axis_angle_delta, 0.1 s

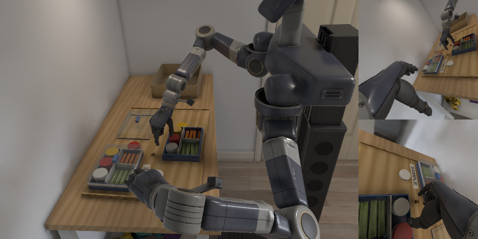R 475 -33 90, -1 -3 -100, 57 82 -3, 43, tips 15 7 125, 15 87 125, 6 44 74, -9 40 66, -21 39 60. L 403 438 248, 26 -31 -91, -59 70 -41, 96, tips 15 12 123, 21 -106 124, 4 -106 125, -13 -107 122, -28 -104 102. Base. Camera 230 926 788, 15 -84 -52, -99 -14 -6

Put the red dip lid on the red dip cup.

right position: 3.8 -0.9 0.0; rotation: 0.05 -0.04 -1.00 7.8; gripper: 4.3; thumb: 0.0 0.0 0.0; index: 0.0 0.0 0.0; middle: 0.0 0.0 0.0; ring: 0.0 0.0 0.0; little: 0.1 0.0 -0.1
left position: 0.0 0.0 0.0
base: 0.0 0.0 0.0
